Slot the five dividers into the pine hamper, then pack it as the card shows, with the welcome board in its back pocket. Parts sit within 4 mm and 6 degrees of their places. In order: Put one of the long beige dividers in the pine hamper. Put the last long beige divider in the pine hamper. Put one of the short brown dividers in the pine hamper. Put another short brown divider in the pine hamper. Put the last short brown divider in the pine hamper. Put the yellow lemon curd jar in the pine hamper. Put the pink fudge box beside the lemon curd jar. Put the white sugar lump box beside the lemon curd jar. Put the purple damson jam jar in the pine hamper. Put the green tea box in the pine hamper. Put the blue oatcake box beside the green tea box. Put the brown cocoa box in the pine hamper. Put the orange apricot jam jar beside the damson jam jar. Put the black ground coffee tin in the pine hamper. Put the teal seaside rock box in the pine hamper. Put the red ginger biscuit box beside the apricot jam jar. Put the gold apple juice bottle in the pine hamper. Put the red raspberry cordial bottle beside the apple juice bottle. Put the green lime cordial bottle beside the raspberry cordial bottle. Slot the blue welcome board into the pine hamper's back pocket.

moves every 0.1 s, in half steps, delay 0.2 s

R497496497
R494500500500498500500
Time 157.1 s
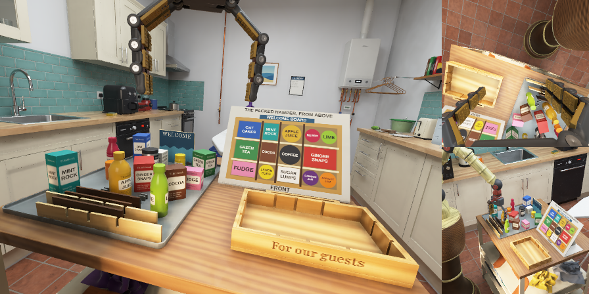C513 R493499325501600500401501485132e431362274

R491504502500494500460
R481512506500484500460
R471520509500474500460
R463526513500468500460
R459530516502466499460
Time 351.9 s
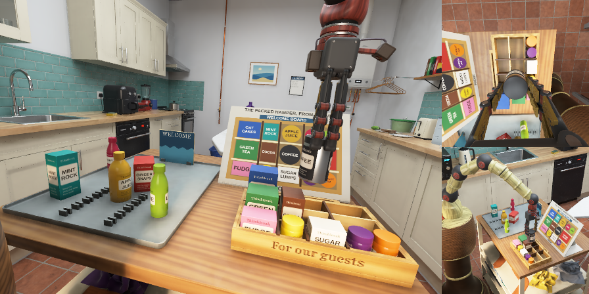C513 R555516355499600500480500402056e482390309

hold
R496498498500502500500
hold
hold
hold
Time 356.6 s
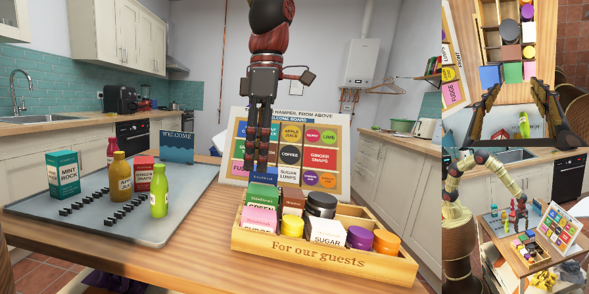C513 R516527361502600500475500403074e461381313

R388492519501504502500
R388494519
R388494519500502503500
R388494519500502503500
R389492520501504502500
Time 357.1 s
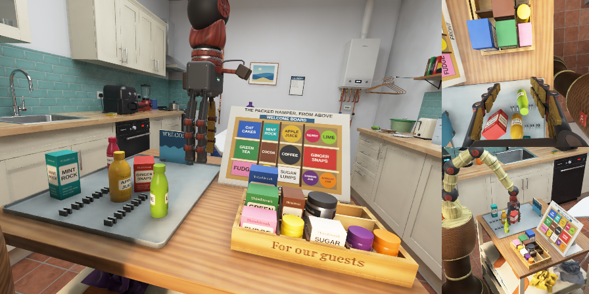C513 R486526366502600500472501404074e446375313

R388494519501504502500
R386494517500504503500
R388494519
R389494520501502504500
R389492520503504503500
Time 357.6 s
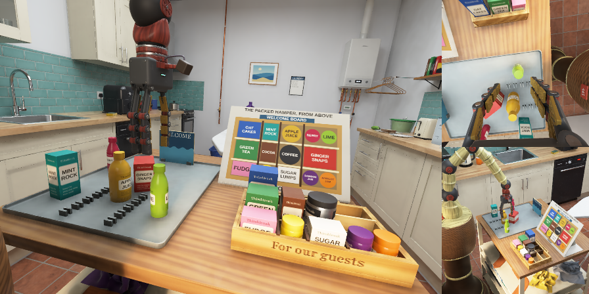C513 R457525371502600500469500405075e431372314

R388494519
R388494519500504503500
R389494520
R392494521501502504500
R393502519503502503500
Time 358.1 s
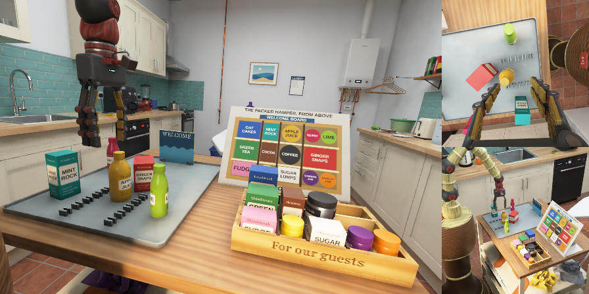C513 R427524376502600500466501406074e417371315

R399512517503504503500
R415526514
R437530512
R464524507500502503500
R485514504
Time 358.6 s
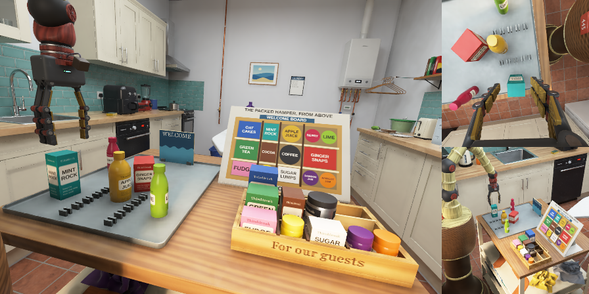C513 R401528381502600501464502407074e407374321

R497504500
hold
hold
hold
hold
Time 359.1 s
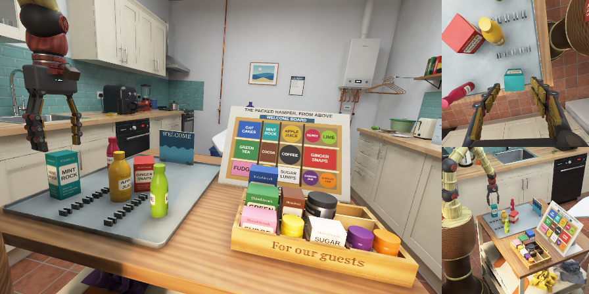C513 R397531381501600501464501407075e406376323

hold
R504498499
R507498499
hold
hold
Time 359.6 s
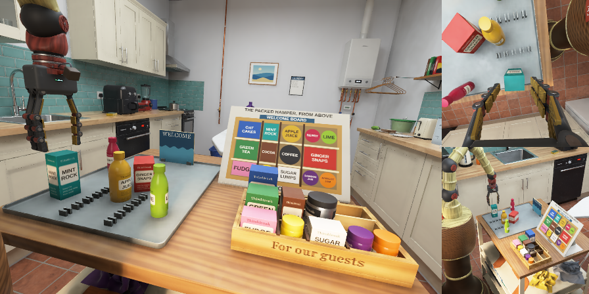C513 R398531382501600501464501407074e406376323

hold
R500504497
R502512499501498502500
R502526499
R502532499500500500472
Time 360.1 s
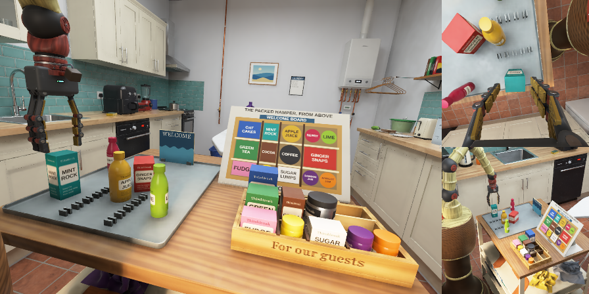C513 R398533382500600501464501407074e406377324

R502528499
R500514500501500502500
R502504496
hold
R503496497500500500500
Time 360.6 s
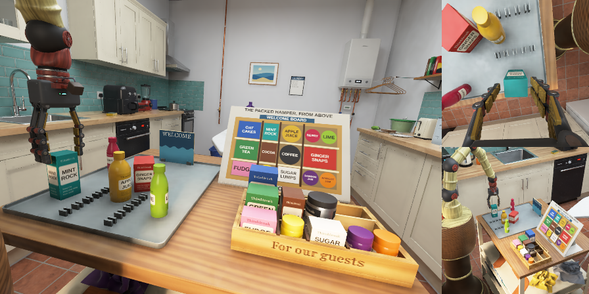C513 R398539382500600501464501407072e405380328

hold
hold
hold
hold
hold
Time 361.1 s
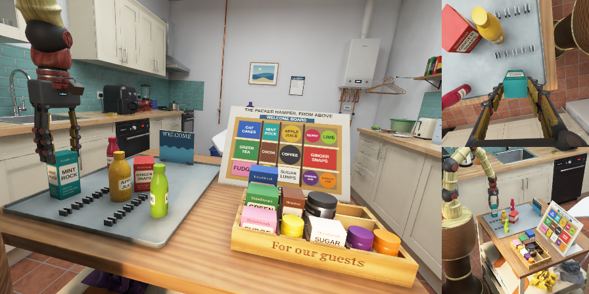C513 R398539382500600501464501407053e406381328

R500490497500500500504
R502478499
R509452498
R519430494
R537414495
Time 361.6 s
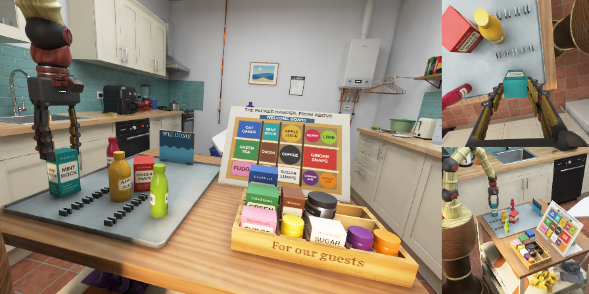C513 R398535382500600500464500407053e406378325

R553410492500498500500
R566408494
R573412493499498498500
R577416495499496498500
R579424494
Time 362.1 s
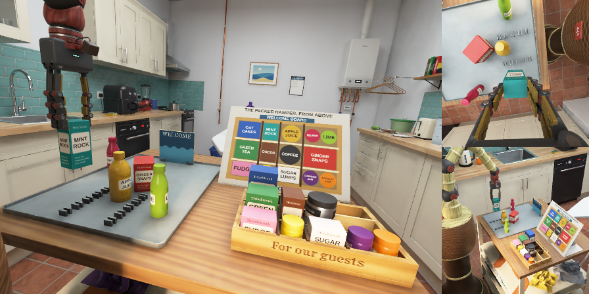C513 R412513381499600501465501406053e413367309

R589442493
R599460493502498499500
R607478491500496500500
R612488490499496498500
R614494490500496497500
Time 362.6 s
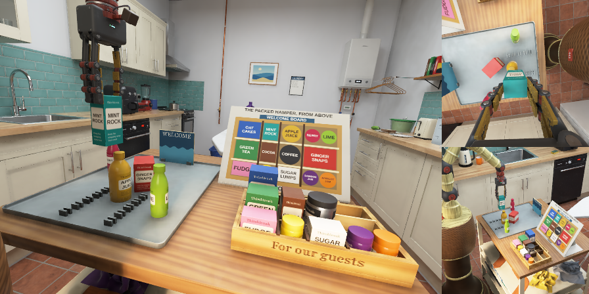C513 R436500380499600501468501405053e421363301

R614496490500496497500
R614494490500496497500
R613494491
R613494491500498497500
R614496490500496497500
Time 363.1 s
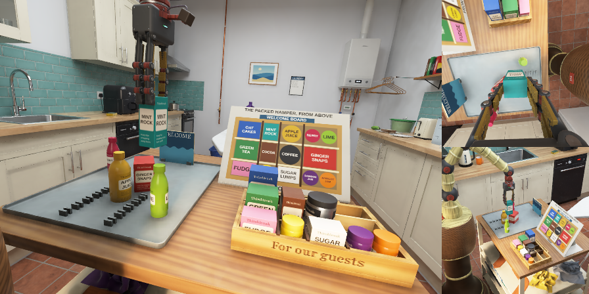C513 R466499378499600501471500404053e431365304

R614496490500496497500
R612496490500496497500
R613494491500496497500
R613494491500496497500
R612494490
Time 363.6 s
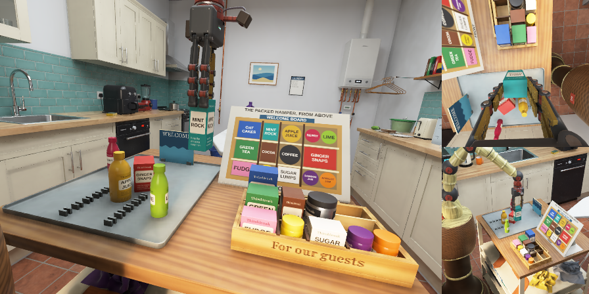C513 R496498376499600501474501403053e444369308

R610496491500498497500
R610496491500496497500
R610498491500496497500
R607504491500496497500
R600512491
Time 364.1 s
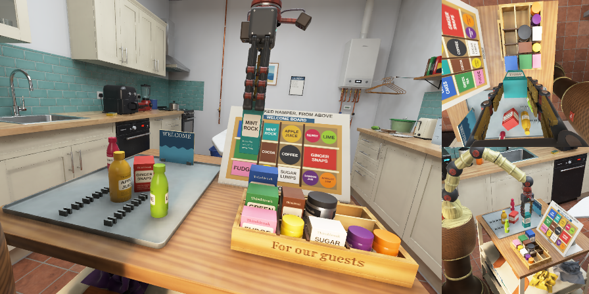C513 R526498374499600501477500403053e460376311

R583524493500498497500
R560530494
R534522497500498497500
R512510498
R500500497
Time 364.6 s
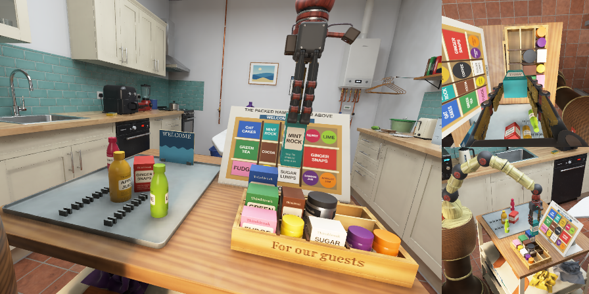C513 R546505373500600500479500402053e473386315

hold
hold
hold
hold
hold
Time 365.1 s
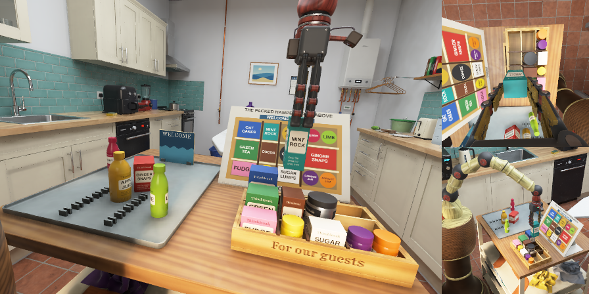C513 R547505373501600500480500402053e474386315

R493494498
Re507496505
R493494498
hold
hold
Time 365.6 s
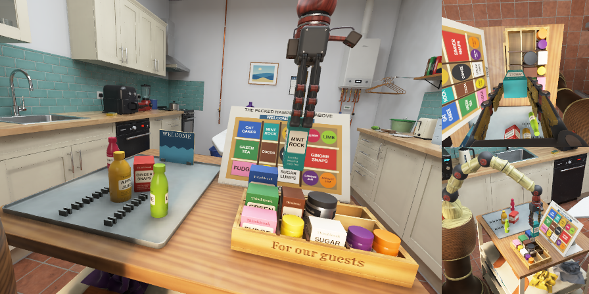C513 R546505373501600500480500402053e473385315

hold
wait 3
R497502497
R499514496501500502500
R499536496
R500556497
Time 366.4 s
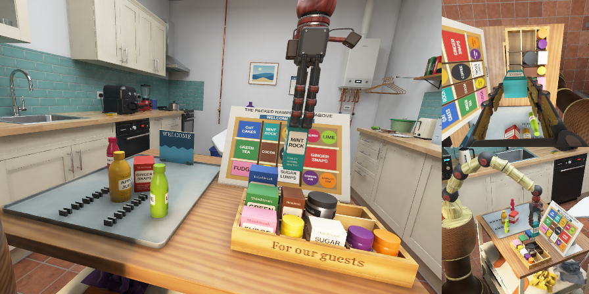C513 R546507373500600500480500402053e474386315

R499568498
R497570500502500499500
R496560498
R495546497
R496526495
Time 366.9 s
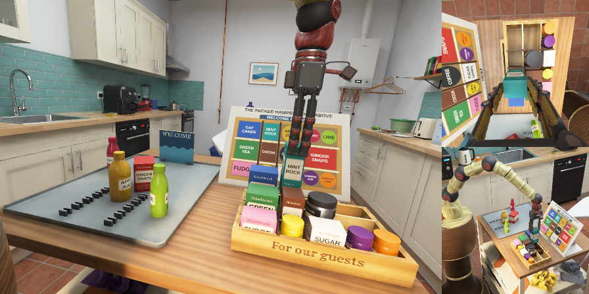C513 R547525373500600501480501402053e480394319

R497512497
hold
hold
R496496498
hold
hold
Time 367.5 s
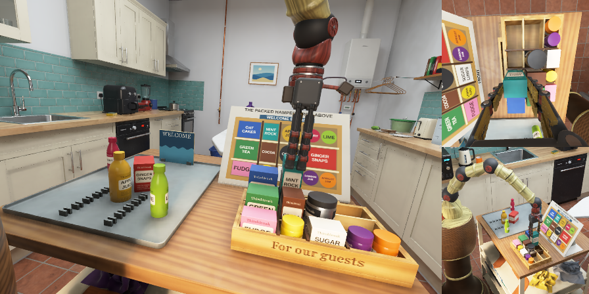C513 R547529373500600501479501402053e481397320

hold
R499502498
R499512498
R497526497
R499534498499500498514
R496528498
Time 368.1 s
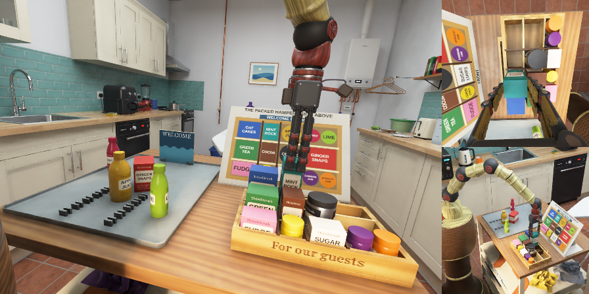C513 R546532373500600501480501402053e482399321

R496514498
hold
R497496497
hold
hold
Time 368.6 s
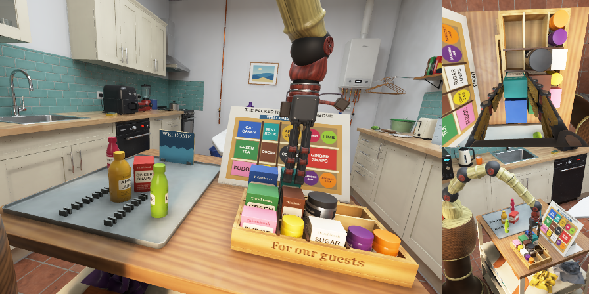C513 R546538373500600500480500402061e483401322

hold
hold
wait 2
R497488500
R496478498
R490460501500502500500
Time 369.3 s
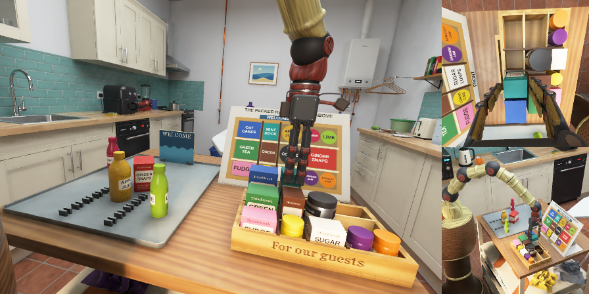C513 R546538373500600500480500402067e483401322

R480448504500506500500
R457452511500512500500
R430466517500518500511
R410484526500524500500
R400496530500526500500
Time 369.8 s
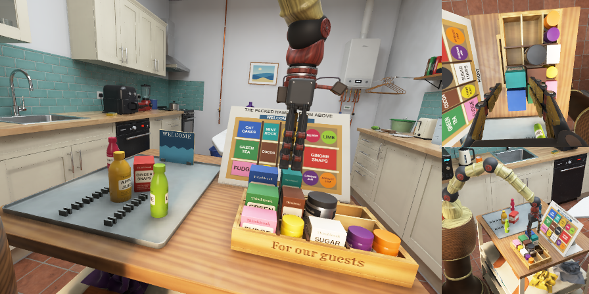C513 R540528374501600501473501404067e475393321

R395502531498528501500
R398502531500528503500
R397502530501528502500
R397502530501528502500
R394502529500530500500
